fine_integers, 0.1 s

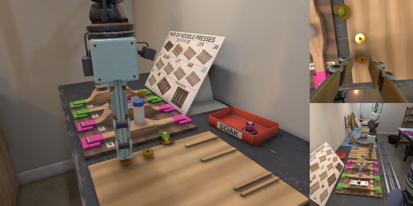R 511 -260 53, 0 0 -100, -22 -98 0, 41. Camera 398 -697 329, 38 85 -37, 90 -42 -3
51054,-26035,5287,31202,-3403,50,4088

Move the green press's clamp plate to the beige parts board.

51588,-23601,9467,31241,-3182,-38,4087
